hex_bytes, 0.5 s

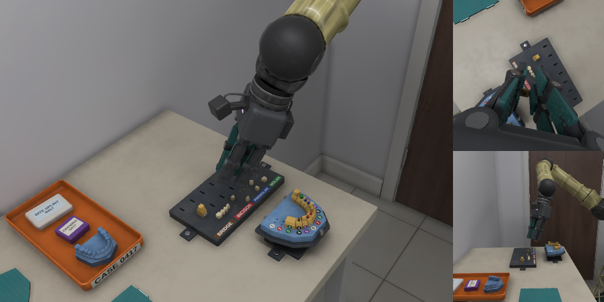R -18 506 569, -38 92 -2, -5 0 100, 15. Base. Camera 635, -4 63 77, 100 6 0

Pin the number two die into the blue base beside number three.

5FC65A74064D7F4C43EA1800800800
